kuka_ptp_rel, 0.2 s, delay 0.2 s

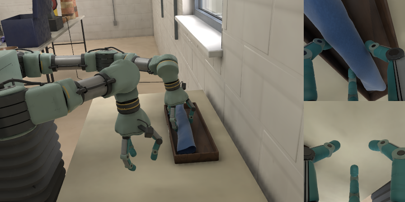R joints 107 41 -103 94 -113 100 18, 554 -238 131, 10 1 -99, -99 -3 -10, 60, tips 0 -38 146, 33 19 147, -33 19 146. L joints 87 14 -85 49 -132 97 10, 703 138 48, 21 1 -98, 98 5 21, 70, tips 0 30 150, 40 -28 147, -40 -29 147. Torso joints 334. Base. Camera 621 -957 596, -3 92 -38, 100 1 -6

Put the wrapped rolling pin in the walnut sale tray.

R: PTP_REL {A1 -0.06, A2 -0.13, A3 -0.03, A4 -0.26, A5 0.03, A6 -0.01, A7 -0.13}
R: GRIP(59.9)
L: PTP_REL {A1 -0.07, A2 -1.09, A3 -0.09, A4 -2.31, A5 0.19, A6 -0.48, A7 -0.98}
L: GRIP(54.7)
